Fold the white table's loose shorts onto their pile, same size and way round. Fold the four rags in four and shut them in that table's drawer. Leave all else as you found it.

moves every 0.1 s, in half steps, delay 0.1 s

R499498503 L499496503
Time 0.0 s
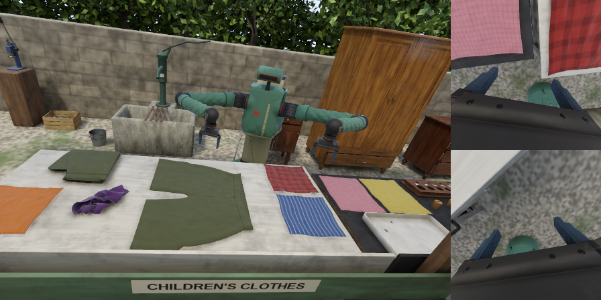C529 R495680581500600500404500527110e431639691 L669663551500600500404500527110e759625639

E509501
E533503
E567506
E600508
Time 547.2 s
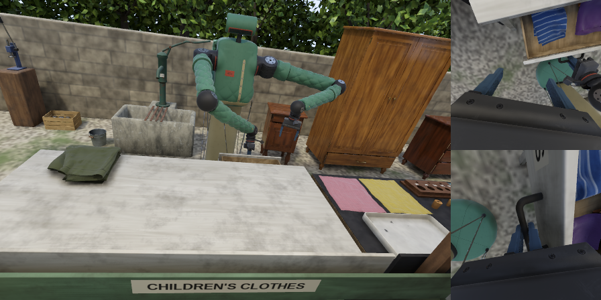C529 R570715607504594467510467406012e484597558 L625657599496600499405496532090e717578683

R504498434482500498500e496500500
R504498436482500498500e498494498
R504498438482500498500e486512502
R504498438482500498500e474526504
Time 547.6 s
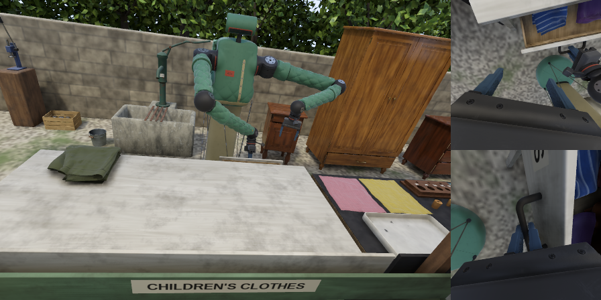C529 R571714595505590457510457410012e481597558 L625657598496600499405496532090e717578683

R504498436482500498500e482516502
R504498436484500498500
R504498436484500498500
R504498436486500498500
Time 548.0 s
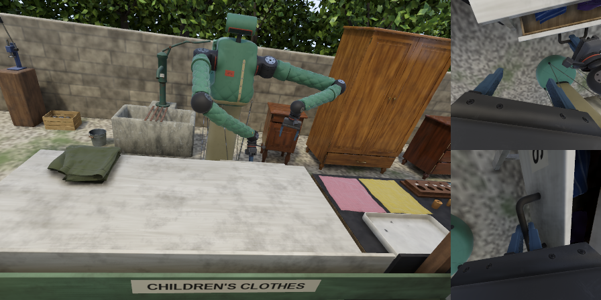C529 R572714583506586448509448415012e478599558 L625657599496600499405496532090e717578683

R504498438486500498500e490510502
R504498446488500500500e482520504
R502498460490500500500e484524506
R500498474
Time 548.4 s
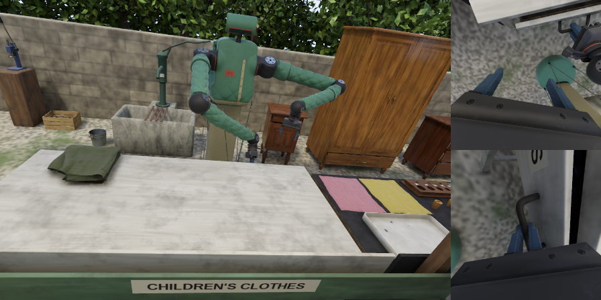C529 R573714574506582443509443418012e474601559 L625657598496600499405496532090e717578683

hold
hold
R500498490
hold
R500498486
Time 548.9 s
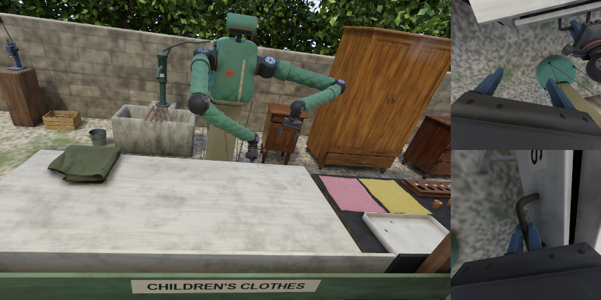C529 R573714573506582443509442419012e474602559 L625657599496600499405496532090e717578683

R500498480496500498500
R500498476
R500498474494500500500
R502498472
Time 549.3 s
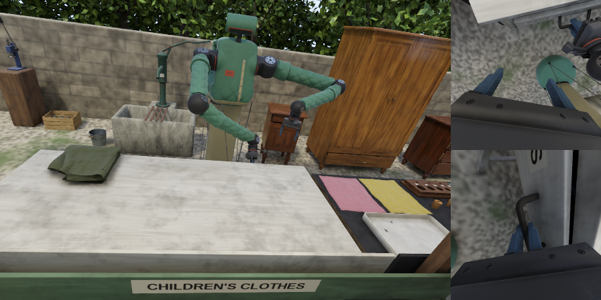C529 R573714571506581442508441419012e473601559 L625657599496600499405496532090e717578683

R502498470494500500500
R502498470494500498500
R502498470
R502498472
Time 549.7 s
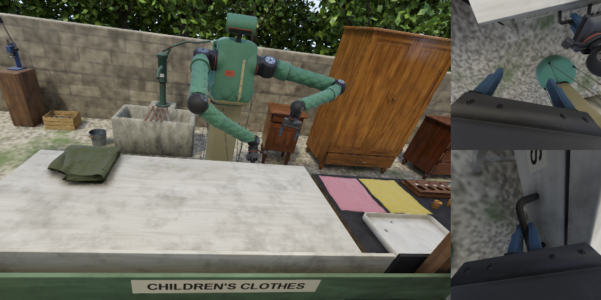C529 R573714566506580440508440420012e473601559 L625657598496600499405496532090e717578683

R502498472496500500500
R500498476
R500498480e506494498
R500498484
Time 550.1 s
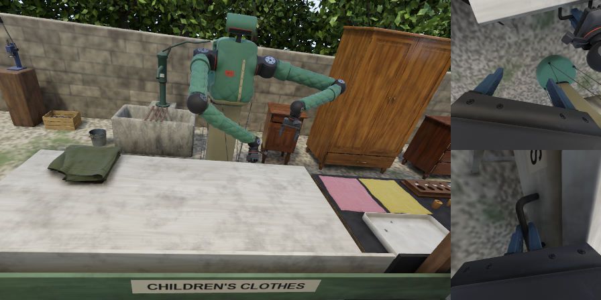C529 R574714564506580440508440421012e473600558 L625657599496600499405496532090e717578683

hold
hold
R500498488496500500508
R500498492496500500510
R500498496
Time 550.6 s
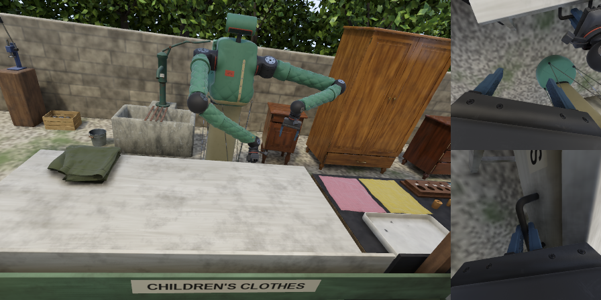C529 R574714563506580440508439421020e473600558 L625657598496600499405496532090e717578683

R498498508498498500510
R496496512
R496496510
hold
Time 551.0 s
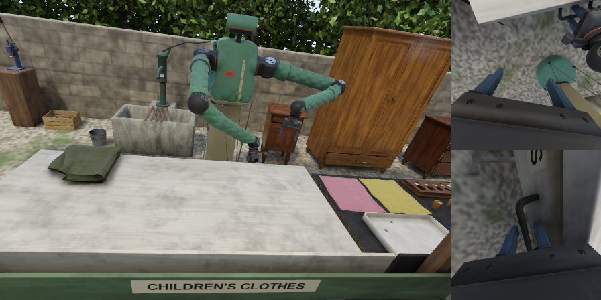C529 R574714564506579439509439422032e473600558 L625657598496600499405496532090e717578683

hold
R498498502
hold
hold
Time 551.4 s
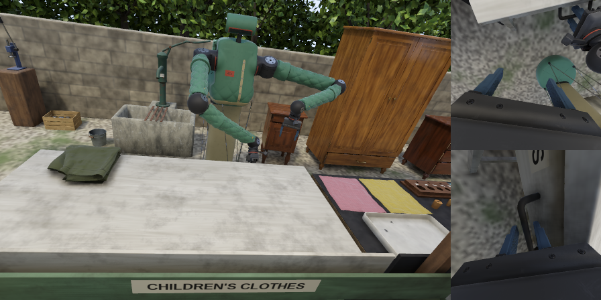C529 R573714564506579439509439422032e473601558 L625657598496600499405496532090e717578683

hold
R498480514
R496462528500500500503
R494446542502500500500e502478494
R490440548506502500512e498472492
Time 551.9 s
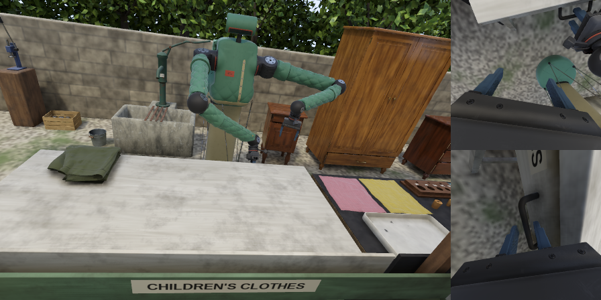C529 R573711567507579439509439422032e473599558 L625657598496600499405496532090e717578683

R482440554510500500500e488472492
R474442562514500502509e478474492
R464444560516500502500e470472492
R456446556518500502508e462474494
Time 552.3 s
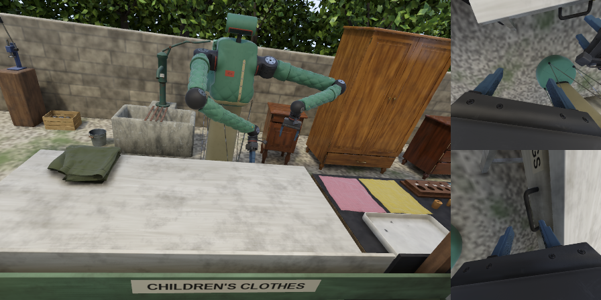C529 R569697581506584446509446417053e467591556 L625657598496600499405496532090e717578683

R454450546518502502500e456474494
R454450534516502502504e452470494
R454452524514502500500e448470496
R452454516512506500505e446472498
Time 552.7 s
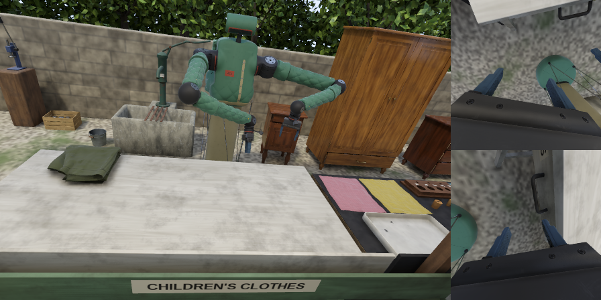C529 R559686590505590457509457410065e456584554 L625657598496600499405496532090e717578683

R446452512512508500500e438470500
R442452512512506500504e430468502
R438454510512506498500e424466506
R434454508512508498505
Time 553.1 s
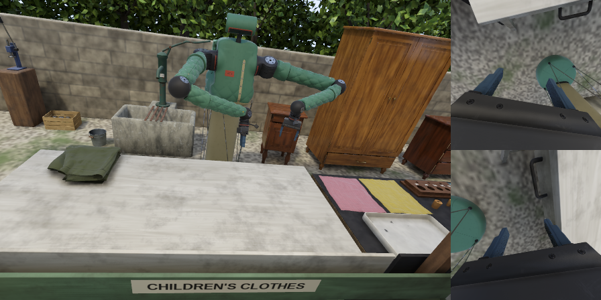C529 R548676592503594465505465406074e441577555 L625657598496600499405496532090e717578683

R430458506510508500500
R428458502510506500504
R424458502512506500500
R420458500512506500505e400456530
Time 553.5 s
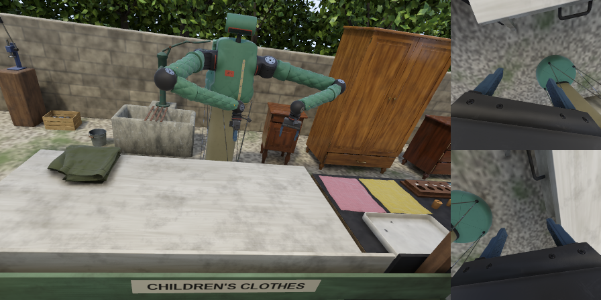C529 R533667593503596473499473404083e421570559 L625657598496600499405496532090e717578683

R414460498512508500500e394456538
R416464498510506500500e396464544
R428470498508506500500e410472542
R448478496506504500500e436478534 Le498500490
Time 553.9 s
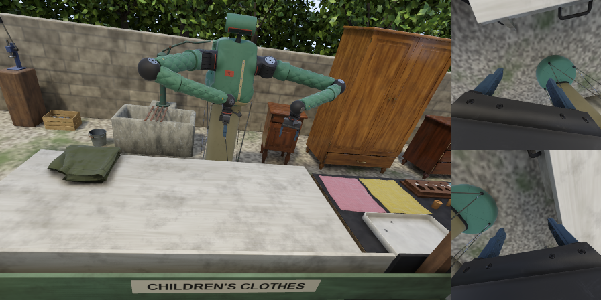C529 R515659592502598480495481402088e399562569 L625657599496600499405496532090e717577684

R472490500504502500500e466490518
R490496500502500500503e492496506
R500496500
hold
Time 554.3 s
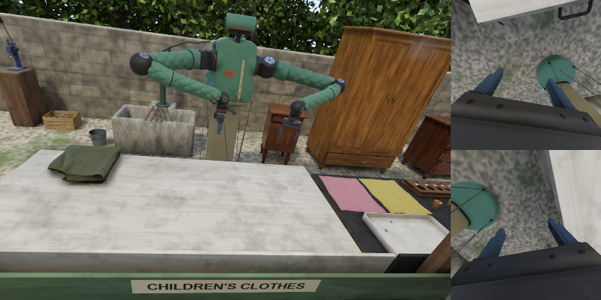C529 R510657591502599483493483402089e394560571 L625657598496600499405496532090e718577684

hold
hold
hold
hold
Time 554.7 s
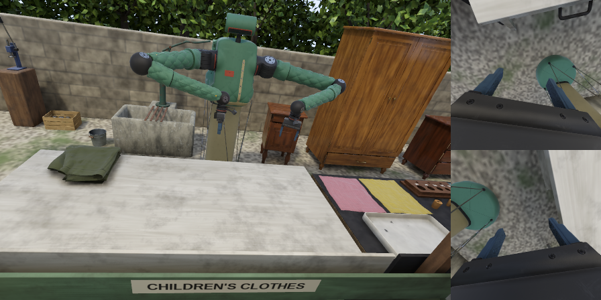C529 R510657591502599483493483402091e394560571 L625657598496600499405496532090e717577683

hold
hold
hold
hold
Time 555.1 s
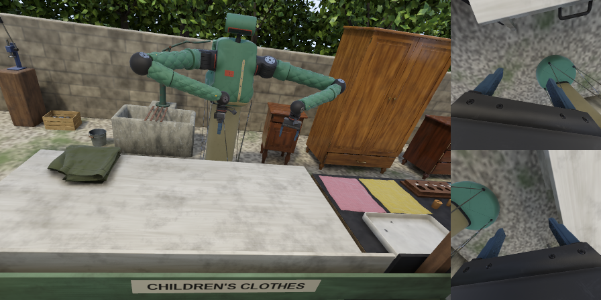C529 R510657591502599483493483402091e394560571 L625657598496600499405496532090e718577683

hold
hold
hold
hold
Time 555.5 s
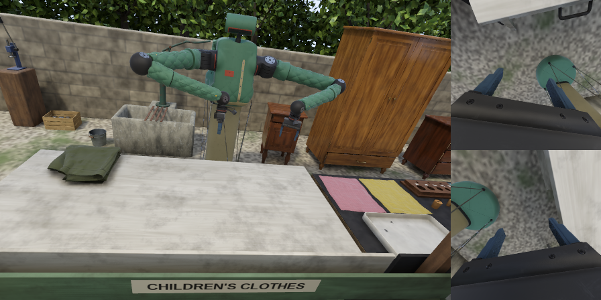C529 R510657591502599483493483402091e394560571 L625657598496600499405496532090e718577683

done
